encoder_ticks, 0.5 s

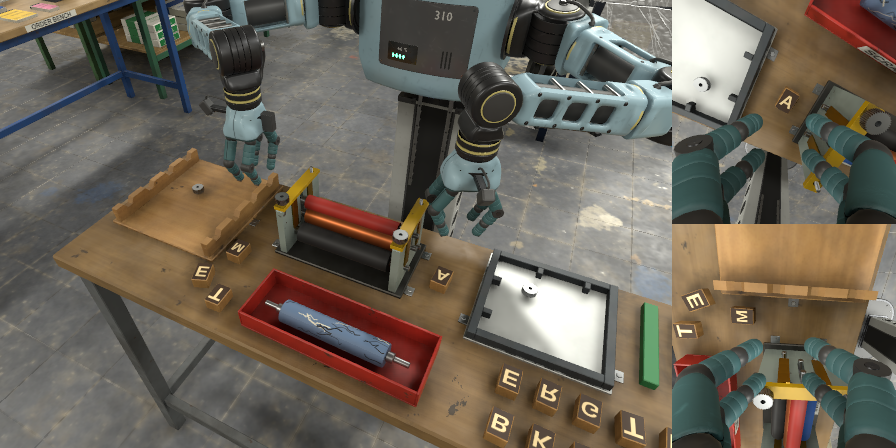R joints 88 45 -80 99 -91 98 49, 489 -183 985, 1 1 -100, -100 -9 -1, 36, tips 18 -26 131, 19 26 131, -19 25 131, -19 -25 131. L joints 84 52 -76 109 -91 99 -6, 453 196 979, 1 0 -100, 46 -89 1, 37, tips 19 27 131, 19 -26 131, -19 -26 131, -19 25 131. Torso joints 678. Base. Camera 1025 273 1469, -65 -35 -67, -46 89 -1
3045,2561,1137,3175,1018,3160,2602,36,18,-26,131,19,26,131,-19,25,131,-19,-25,131,2999,2635,1179,3293,1008,3174,1984,37,19,27,131,19,-26,131,-19,-26,131,-19,25,131,678,0,0,2048

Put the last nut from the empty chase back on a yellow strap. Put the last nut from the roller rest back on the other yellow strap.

2996,2835,1091,3243,995,3075,2425,36,18,-26,131,19,26,131,-19,26,131,-19,-26,131,2886,2898,1157,3387,956,3053,2372,36,19,26,131,19,-26,131,-19,-25,131,-19,25,131,677,0,0,2048
